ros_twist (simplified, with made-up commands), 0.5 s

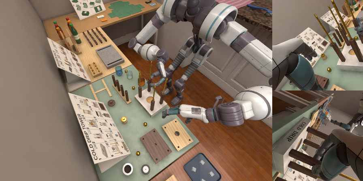R 611 150 130, 98 0 -20, 0 100 0, 13, tips 22 40 152, 30 73 154, 6 74 154. L 681 453 179, 23 -25 -94, -63 70 -34, 119, tips 22 14 152, 30 -130 154, 6 -130 154. Base. Camera 1012 571 861, -31 -48 -82, -81 59 -4

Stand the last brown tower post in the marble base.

right_twist: {linear: {x: 0.001, y: 0.000, z: -0.008}, angular: {x: 0.00, y: 0.00, z: 0.00}}
right_gripper: {position: 0.000}
right_thumb: {thumb_x: 0.000, thumb_y: 0.000, thumb_z: 0.000}
right_index: {index_x: 0.000, index_y: 0.000, index_z: 0.000}
right_middle: {middle_x: 0.000, middle_y: 0.000, middle_z: 0.000}
left_twist: {linear: {x: 0.000, y: 0.000, z: 0.000}, angular: {x: 0.00, y: 0.00, z: 0.00}}
left_gripper: {position: 0.119}
left_thumb: {thumb_x: 0.000, thumb_y: 0.000, thumb_z: 0.000}
left_index: {index_x: 0.000, index_y: 0.000, index_z: 0.000}
left_middle: {middle_x: 0.000, middle_y: 0.000, middle_z: 0.000}
cmd_vel: {linear: {x: 0.000, y: 0.000}, angular: {z: 0.000}}
